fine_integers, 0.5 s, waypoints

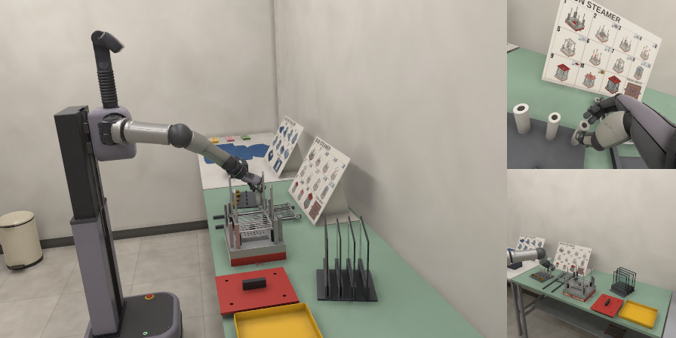R 639 -83 857, 20 39 -90, 89 -45 0, 21, tips 13 23 105, 20 56 106, 5 56 105, -8 34 56. Base. Camera 362 -1840 1503, 14 95 -29, 98 -17 -6
63866,-8252,85746,-24318,-14986,-5572,2109,1273,2263,10459,1980,5620,10560,540,5646,10512,-825,3396,5591,0,0,0

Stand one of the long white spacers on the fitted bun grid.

63952,-8224,84871,-24324,-15001,-5586,0,1386,4223,9887,1896,4457,10267,443,4584,10221,-825,3396,5291,-2,-21,0
